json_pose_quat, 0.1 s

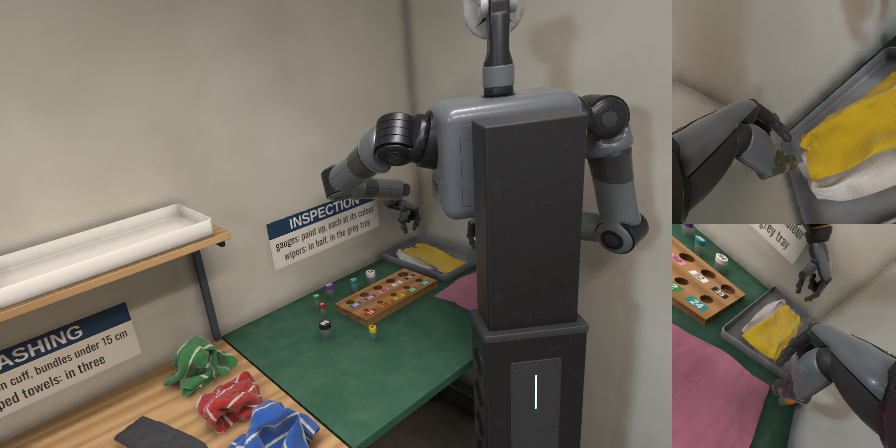R 456 -66 102, 0 1 -100, 79 62 0, 11, tips 17 28 123, 25 65 125, 6 44 75, -13 41 67. L 673 137 107, 15 2 -99, -61 79 -8, 11, tips 17 -28 124, 25 -65 125, 6 -44 75, -13 -40 66. Base. Camera -1007 341 770, 94 4 -34, -1 -99 -13
{"right": {"position": [0.456, -0.066, 0.102], "rotation": [0.002, -0.438, -0.899, -0.003], "gripper": 0.011, "thumb": [0.017, 0.028, 0.123], "index": [0.025, 0.065, 0.125], "middle": [0.006, 0.044, 0.075], "ring": [-0.013, 0.041, 0.067]}, "left": {"position": [0.673, 0.137, 0.107], "rotation": [0.075, -0.322, 0.944, -0.016], "gripper": 0.011, "thumb": [0.017, -0.028, 0.124], "index": [0.025, -0.065, 0.125], "middle": [0.006, -0.044, 0.075], "ring": [-0.013, -0.040, 0.066]}, "base": [0.000, 0.000, 0.000]}

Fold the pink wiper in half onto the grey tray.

{"right": {"position": [0.456, -0.066, 0.103], "rotation": [0.002, -0.439, -0.899, -0.003], "gripper": 0.012, "thumb": [0.017, 0.026, 0.123], "index": [0.025, 0.067, 0.124], "ring": [-0.013, 0.041, 0.066]}, "left": {"position": [0.672, 0.138, 0.107], "rotation": [0.075, -0.324, 0.943, -0.016], "gripper": 0.013, "thumb": [0.017, -0.025, 0.124], "index": [0.025, -0.067, 0.125]}}
